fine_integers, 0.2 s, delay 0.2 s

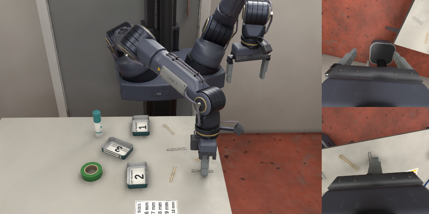R 691 -53 14, 21 -5 -98, 94 -25 21, 0. L 434 166 158, 0 0 -100, 0 -100 0, 110. Camera 1392 -342 785, -79 18 -58, 22 98 0
69067,-5285,1370,23492,18100,1938,0,43402,16632,15816,31415,-2,-30,11000

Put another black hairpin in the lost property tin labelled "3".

68216,-4714,2193,22980,19096,1836,2600,43382,16634,15807,31420,0,-16,11000
